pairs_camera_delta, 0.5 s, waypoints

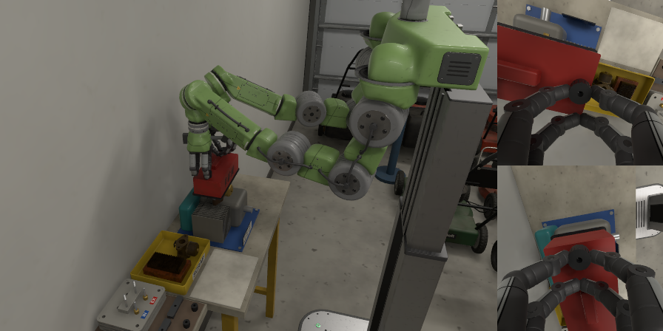R -92 -49 1326, 0 86 51, 91 21 -36, 18, tips 19 -17 146, 18 17 146, -18 5 142, -18 -6 142. L -147 21 1205, 0 86 51, -4 51 -86, 18, tips 18 17 146, 18 -17 146, -18 -6 142, -18 6 142. Base. Camera 1771, 0 -86 -51

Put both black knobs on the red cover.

R: position x=+0 y=+2 z=+0 rotation rx=+0.0 ry=-0.1 rz=+0.1 grip=-15 thumb thumb_x=+0 thumb_y=+16 thumb_z=-7 index index_x=+0 index_y=-23 index_z=-10 middle middle_x=+0 middle_y=-12 middle_z=-6 ring ring_x=+0 ring_y=+11 ring_z=-6 | L: position x=+1 y=+2 z=+1 grip=-15 thumb thumb_x=+0 thumb_y=-15 thumb_z=-7 index index_x=+0 index_y=+23 index_z=-10 middle middle_x=+0 middle_y=+10 middle_z=-6 ring ring_x=+0 ring_y=-10 ring_z=-5 | base forward=+0 left=+0 turn_left=+0.0
